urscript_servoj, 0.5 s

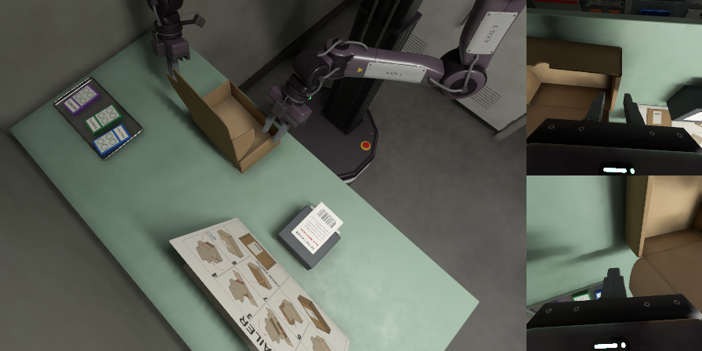R joints 57 61 -82 93 -44 -11 116, 536 -262 124, 34 25 -91, 3 96 28, 0. L joints 2 16 -53 104 41 -66 13, 451 41 102, 55 -1 -84, 2 100 0, 32. Torso joints 867. Base. Camera 760 313 902, -24 -24 -94, -72 70 1
servoj([1.0022, 1.0571, -1.4290, 1.6168, -0.7750, -0.1984, 2.0295]) # right
rq_move(255) # right
servoj([0.0362, 0.2837, -0.9307, 1.8142, 0.7241, -1.1560, 0.2307]) # left
rq_move(181) # left
set_torso([0.867])
set_base([0.000, 0.000, 0.0000])

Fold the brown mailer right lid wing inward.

servoj([0.9907, 0.9994, -1.3246, 1.3239, -0.7234, 0.2467, 1.9625]) # right
servoj([0.0330, 0.2833, -0.9273, 1.8159, 0.7210, -1.1545, 0.2315]) # left
set_base([0.000, 0.000, -0.0007])
